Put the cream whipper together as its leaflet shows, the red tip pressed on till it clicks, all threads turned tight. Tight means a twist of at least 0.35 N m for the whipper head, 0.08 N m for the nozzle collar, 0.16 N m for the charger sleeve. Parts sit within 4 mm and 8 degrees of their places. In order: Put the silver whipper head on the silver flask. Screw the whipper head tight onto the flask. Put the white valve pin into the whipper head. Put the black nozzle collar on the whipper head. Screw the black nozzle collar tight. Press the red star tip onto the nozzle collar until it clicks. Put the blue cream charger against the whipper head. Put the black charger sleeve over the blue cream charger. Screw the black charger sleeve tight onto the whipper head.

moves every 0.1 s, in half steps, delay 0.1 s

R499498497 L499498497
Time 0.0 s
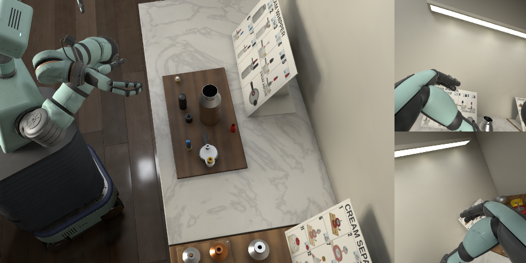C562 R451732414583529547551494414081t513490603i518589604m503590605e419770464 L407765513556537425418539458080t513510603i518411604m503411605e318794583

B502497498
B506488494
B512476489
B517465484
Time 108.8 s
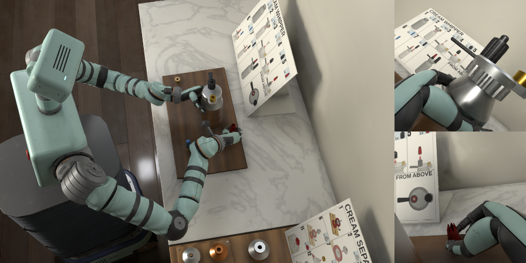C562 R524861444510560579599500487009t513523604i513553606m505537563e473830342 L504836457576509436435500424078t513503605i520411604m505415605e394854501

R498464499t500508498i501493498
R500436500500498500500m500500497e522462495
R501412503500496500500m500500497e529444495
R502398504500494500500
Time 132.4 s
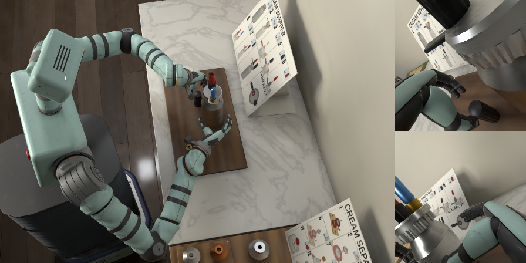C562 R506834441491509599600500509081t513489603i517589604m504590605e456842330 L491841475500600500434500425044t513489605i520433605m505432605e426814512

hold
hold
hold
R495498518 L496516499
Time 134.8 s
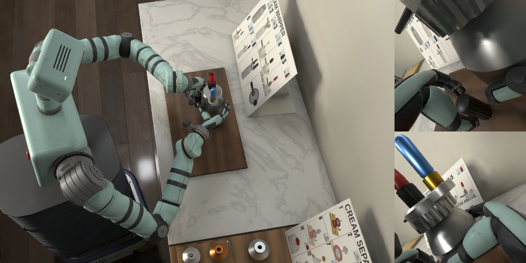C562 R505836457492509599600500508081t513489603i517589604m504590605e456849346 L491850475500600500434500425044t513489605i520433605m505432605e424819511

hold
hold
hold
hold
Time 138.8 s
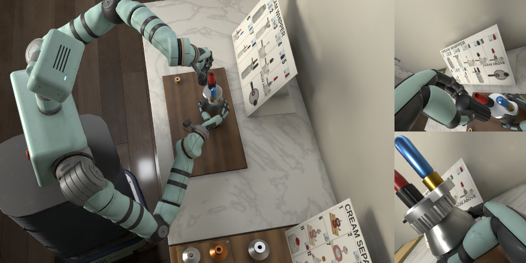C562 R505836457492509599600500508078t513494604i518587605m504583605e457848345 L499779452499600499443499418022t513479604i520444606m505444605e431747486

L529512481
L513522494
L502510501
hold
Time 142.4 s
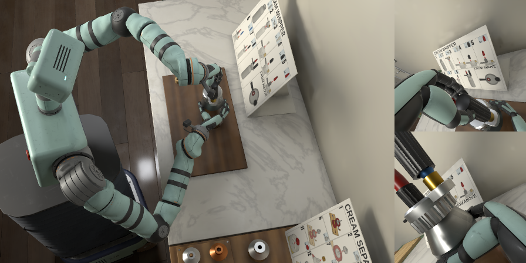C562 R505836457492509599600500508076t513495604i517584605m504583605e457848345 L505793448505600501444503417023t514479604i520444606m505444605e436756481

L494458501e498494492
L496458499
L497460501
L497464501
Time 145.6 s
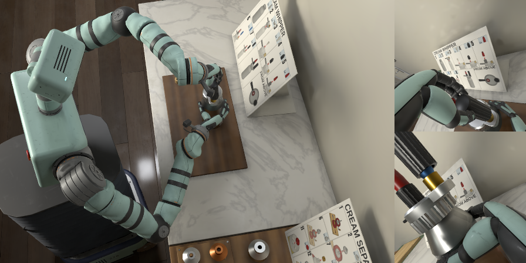C562 R505836457492509599600500508077t513495604i518585605m504583606e457848345 L505793448506600500444503417022t512480605i520444605m505444605e436756482

L494460501
L497460501
L497460501
L497462501
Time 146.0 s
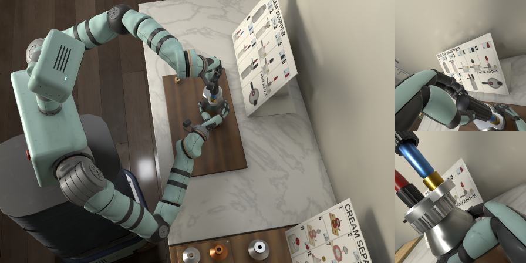C562 R505836457492509599600500508077t513495604i518585605m504583606e457848345 L505785448506600500444503417022t514479604i520444605m505444605e435752480

L496476502501500498500
hold
L496496502
hold
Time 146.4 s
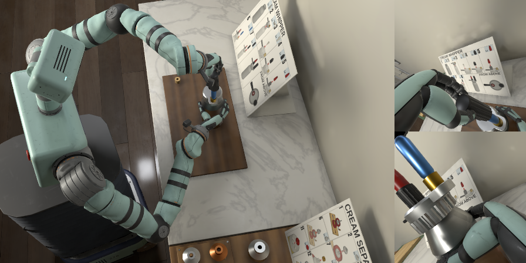C562 R505836457492509599600500508077t513495604i518585605m504583606e457848345 L505781448507600500444504417022t514479604i520444605m505444605e434750479

hold
L497500501503500507500
L498504499505500510500
L498508499505500508500
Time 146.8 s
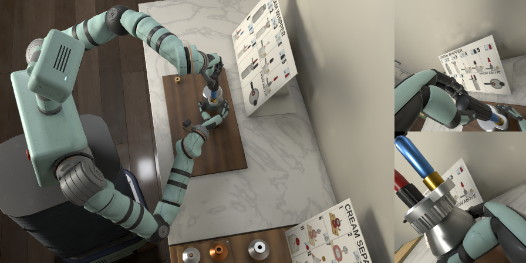C562 R505836457492509599600500508077t513495604i518585605m504583606e457848345 L505781448503600501444503417022t514479604i520444605m505444605e434750477

L496512502
L496516502
L496520502
L496526502e511524509
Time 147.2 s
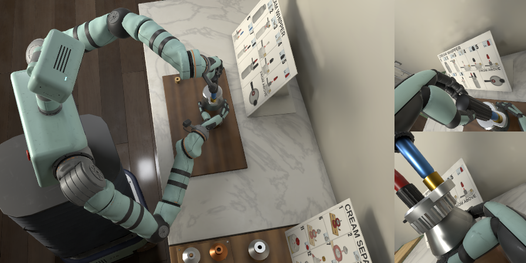C562 R505836457492509599600500508077t513495604i518585605m504583606e457848346 L505785447501600503444503417022t514479604i520444605m505444605e435752476

L496530502
L497530501
L497528501
L496522502
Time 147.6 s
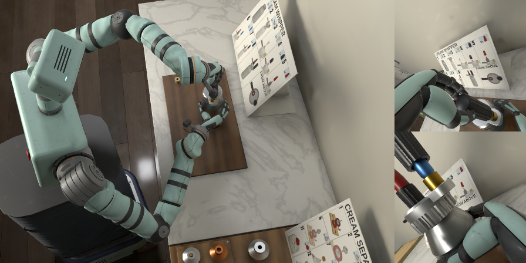C562 R505836457492509599600500508077t513495604i518585605m504583606e457848345 L505792447501600503444503417022t514479604i520444605m505444605e437755478

L496516502
L496512502
L497510501
L497504501
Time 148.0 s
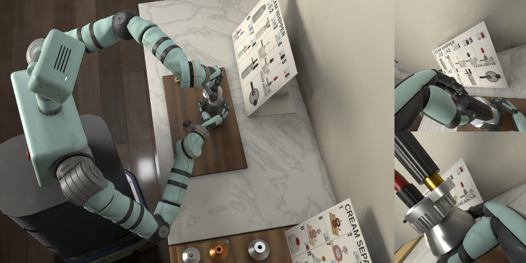C562 R505836457492509599600500508077t513495604i518585605m504583606e457848345 L505796448501600503444503417022t514479604i520444605m505444605e437758479

Rt501515502i499490502 Lt501486497m500505498
hold
hold
L496502502
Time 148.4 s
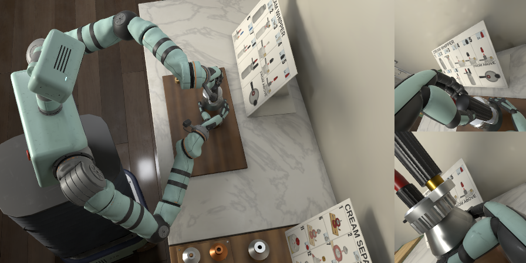C562 R505836457492509599600500508077t513495604i517585605m504583606e457848345 L505797448501600503444503417022t513480605i520444605m505444605e438758479

L496504502
L496504502
L497502501500508500500
L496500499500548500500
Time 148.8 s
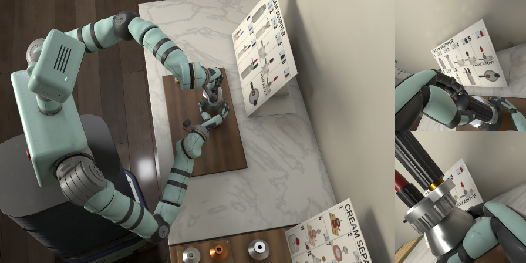C562 R505836457492509599600500508077t513495604i517585605m504583606e457848345 L505798448501600503443503418022t513479605i520444605m505444605e438759480

L494500501500592500500
L495500504499612502500
L495500504497616501500
L496500502498616499500
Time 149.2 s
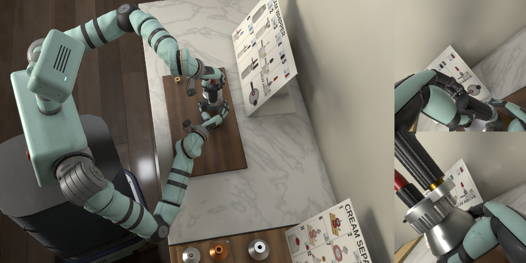C562 R505836457492509599600500508077t513495604i517585605m504583606e457849345 L505798448502600502404502471022t514479605i520444605m505444605e437767496

L497500501498616499500
L497500501498616499500
L498500503498616499500
L498500503498616499500
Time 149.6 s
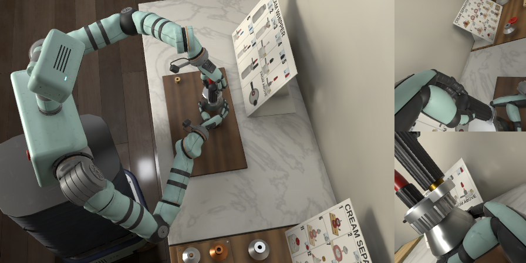C562 R505836457492509599600500508077t513495604i517585605m504583606e457849345 L505798448502600500416502554022t514479605i520444605m505444605e435783506

L499500502498614499500
L498500499498604499500
R498498499 L498498499500592500500
L497498501500574500500
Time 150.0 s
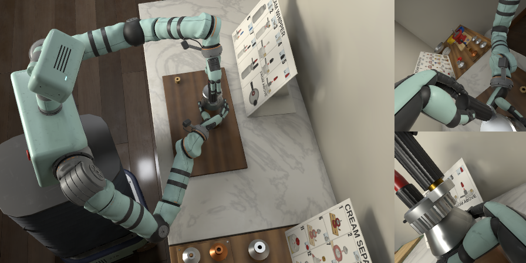C562 R505836457492509599600500508077t513495604i517585605m504583606e457849346 L505798448501600497481503598022t514479605i520444605m505444605e439785496

L496498499500540500500
hold
L493498503t500487497m500506498
hold
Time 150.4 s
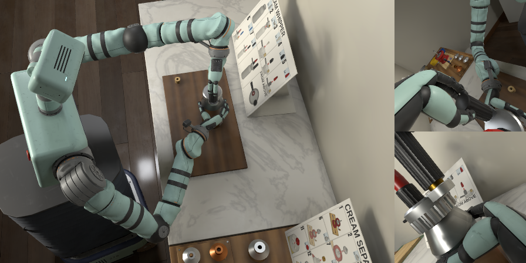C562 R505836457492509599600500508077t513495604i517585605m504583606e457849346 L506799448500600497507503600022t514479605i520444605m505444605e442777483

Rt499515502i500491502m500495500
Lt500492498i499505499m500504499
Lt500499500i500501500m500501500
L495498504t500501500i500499500m500499500
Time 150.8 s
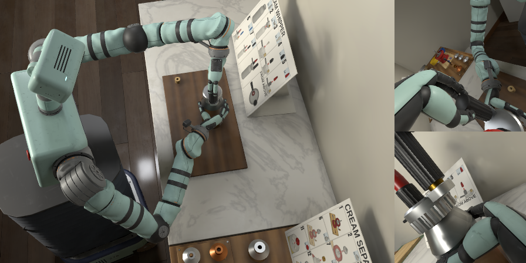C562 R505836457492509599600500508077t513495604i518585605m504583606e457849346 L506799448500600497507503600023t513479605i520443606m505444605e442777483

Lt500501500i500499500m500498500
Lt500502500i500498500m500498500
Lt500503500i500498500m500498500
L493498503500486500500t500505500i500495500m500495500
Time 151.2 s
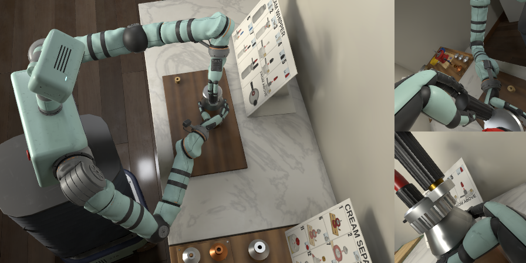C562 R505836457492509599600500508077t513495604i518585605m504583606e457849346 L506799448500600497507503600027t513481605i521440606m505441606e442777483

L493498503500456500500m500494499
L492498502498430499500m500497500
L493498500498412499500m500499500
L494498498498398499500e475520567
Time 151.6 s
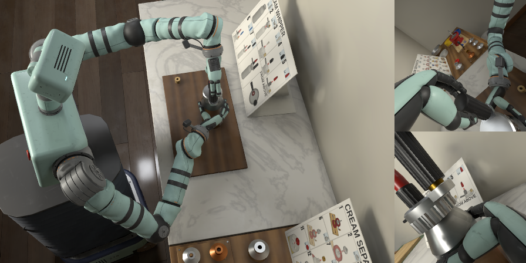C562 R505836457492509599600500508077t513495604i518585605m504583606e457849345 L505799448501600498469502595036t513485605i521436606m505436605e439784495

L494496498498392499500i499500500
L495496497498390499500
L497498498498390499500e494458506
L497496498498390499500
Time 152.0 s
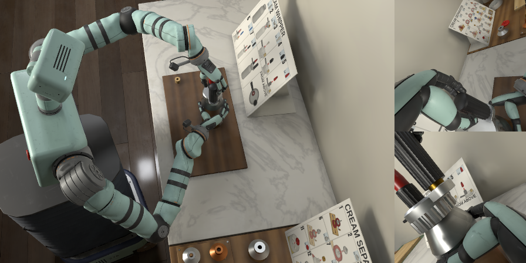C562 R505836457492509599600500508077t513495604i518585605m504583606e457848345 L505799448503600500409502542037t513485605i520436606m505436605e434783507

L498496496498390499500
L498496496500390500500
L499494497500390500500
L499494497502390501500
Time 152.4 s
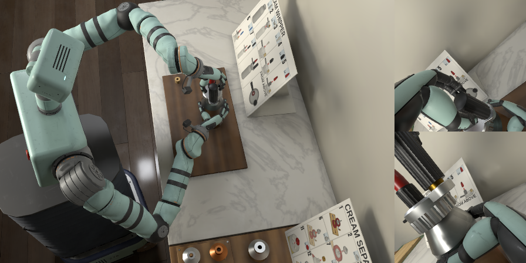C562 R505836457492509599600500508077t513495604i518585605m504583606e457848345 L505799448502600501408502461037t513485605i520436606m505436605e436769499

L498496499502388501500
L498494499503388499500
L498492499503418499500
L497492498501464498500
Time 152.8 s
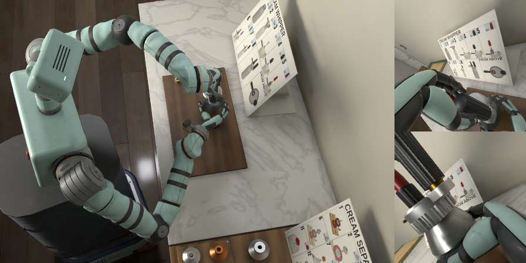C562 R505836457492509599600500508077t513495604i518585605m504583606e457848346 L506799447500600503465503406037t513485605i520436606m505436605e438757474

hold
hold
L494496501t500499500i500502500m500501500
Lt500495500i500506500m500505500
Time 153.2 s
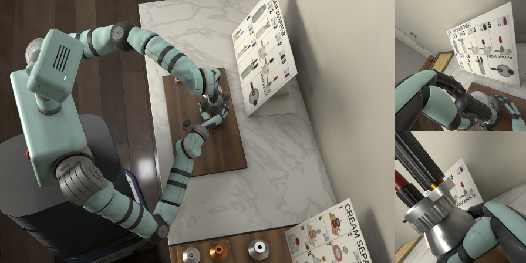C562 R505836457492509599600500508077t513495604i518585605m504583606e457848345 L505799447501600503473503404037t513485605i520436606m505436605e438757468

Li500506500m500505500
Lt500495500i500507500m500505500
Lt500495500m500505500
L496498502t500495500i500501499m500505500
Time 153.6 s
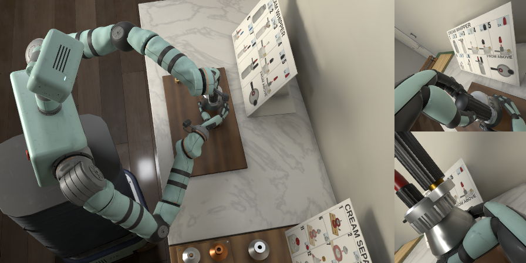C562 R505836457492509599600500508077t513495604i518585605m504583606e457848345 L505799447500600503473503404026t513481605i520442606m505441606e438757468

Lt500498499i500504499m500501499
Lt500493498i500507498m500503498
L496498502500508500500t500490497i499508498m500504498
L496498502499546502500
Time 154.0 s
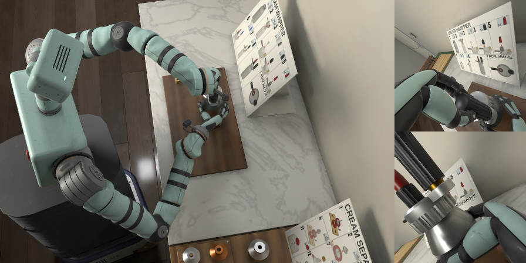C562 R505836457492509599600500508077t513495604i518585605m504583606e457848345 L505799447500600503472503404024t513480604i520443606m505443605e438757468

Re502500501 L494498501499588502500e503522609
L493498503498606499500t501490498
L495498504498610499500t501489498i499508499m500504499
L496498502499612502500t501488497i499509498m500505498
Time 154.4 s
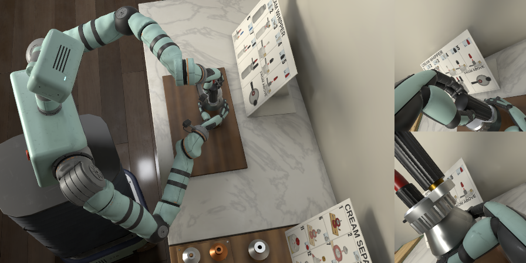C562 R505836457492509599600500508077t513495604i518585605m504583606e457848345 L505799448502600502420503440023t513479604i520443605m505443605e437761487

L496498499499612502500t500487497i499510498
L496498499497610501500t500488497m500506498
L496498502497610501500
L498498503497612501500
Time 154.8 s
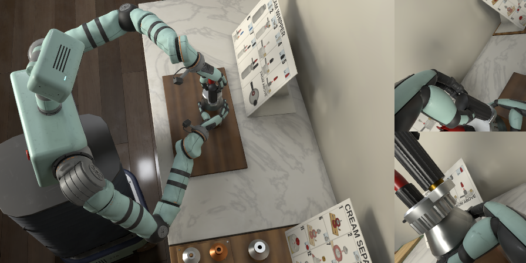C562 R505836457492509599600500508077t513494604i518585605m504583606e457848345 L505799448502600501402502520023t513479604i520443606m505443605e435776505

L497498501498612499500
L497498501498610499500
L497498501500608500500
L498498499500600500500
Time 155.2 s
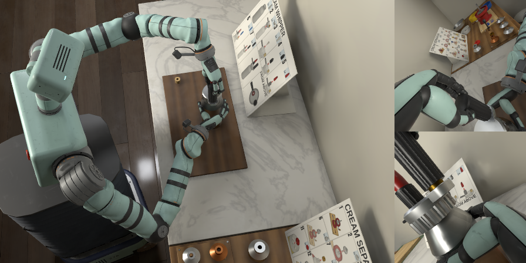C562 R505836457492509599600500508077t513494604i518585605m504583606e457848345 L505799448502600498449503586023t513479604i520443606m505443605e436786504

L500496500500590500500
L497496501501570498500
L494496498501536498500
L493496500
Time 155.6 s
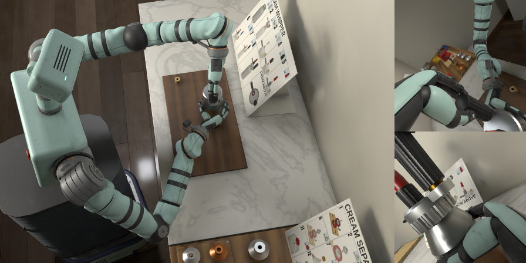C562 R505836457492509599600500508077t513494604i518585605m504583606e457848346 L506799448500600496506504600023t513479604i520443606m505443605e441779486

Lt501489497i499508498m500503499
Lt501491498i499507498m500502499
hold
hold
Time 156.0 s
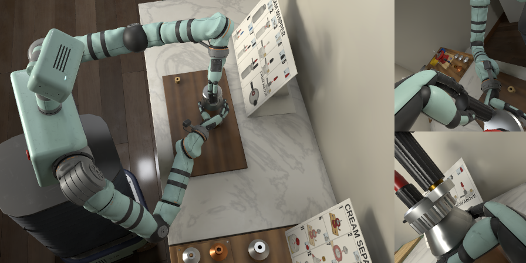C562 R505836457492509599600500508077t513494604i518585605m504583606e457848345 L505799448500600497507503600023t513480604i520443606m505443605e442777484

L493496500
hold
hold
Lt501492499i500505499
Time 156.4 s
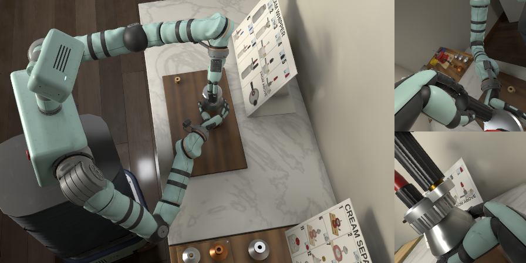C562 R505836457492509599600500508077t513494604i518585605m504583606e457848345 L505799448500600497507503600024t513480604i520443606m505443605e442778484

L493496503t500497500i500502500m500501500
Lt500501500i500499500m500499500
Li500499500
Lt500502500i500498500m500498500
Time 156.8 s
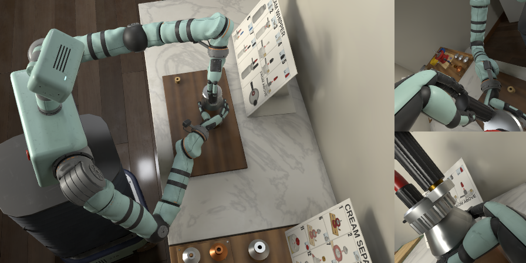C562 R505836457492509599600500508077t513494604i518585605m504583606e457848346 L505799448500600497507503600026t513481605i520442606m505442605e442778484

L494496501500494500500t500502500i500498500m500498500
L494496501500462500500t500505500i500494500m500495500
L493498503500430500500t500503500
L493500503500410500500i500497499
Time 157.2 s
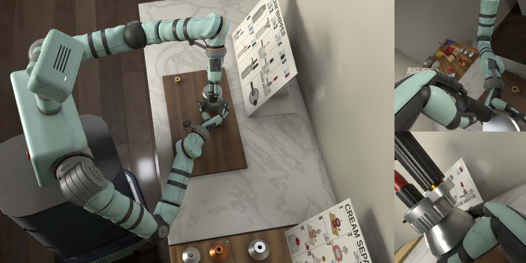C562 R505836457492509599600500508077t513494604i518585605m504583606e457848346 L505799448500600498487502599033t512484605i520438606m505438605e441781489

L493498500498398499500e473524573
L494498498498392499500
L495498497498390499500
L495496497498390499500
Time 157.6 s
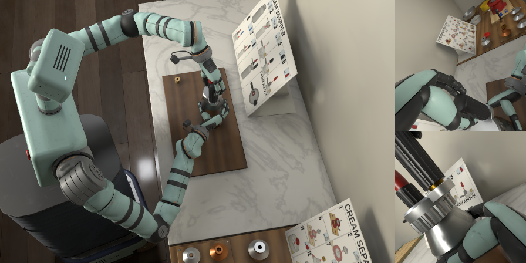C562 R505836457492509599600500508077t513495604i518585605m504583606e457848345 L504799448502600499421502562036t512485605i520437605m505437605e435785506

L497496498498390499500
L498496499500390500500
L499496497500390500500
L499494497501388498500
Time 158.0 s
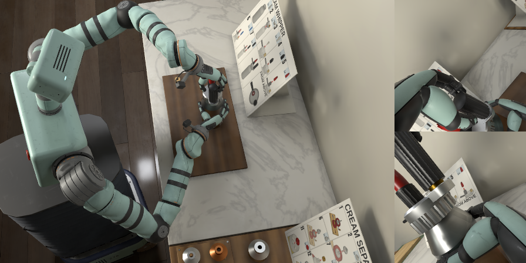C562 R505836457492509599600500508077t513495604i518585605m504583606e457848345 L504799447502600500401502484036t512485605i520437605m505436605e434772504

L498494499503388499500
L498494499502390501500
L498496499502388501500
L497494498501414498500
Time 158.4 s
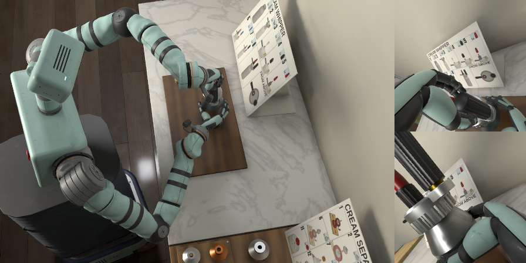C562 R505836457492509599600500508077t513495604i518585605m504583606e457848345 L505799447500600502447502416036t512485605i520437605m505436605e437757482

L495492497501460498500
hold
hold
hold
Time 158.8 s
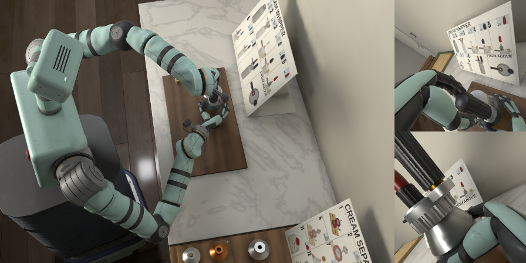C562 R505836457492509599600500508077t513494604i518585605m504583606e457848346 L505799447500600503473503404036t512485605i520437605m505436605e437756467

hold
hold
L497498501
hold
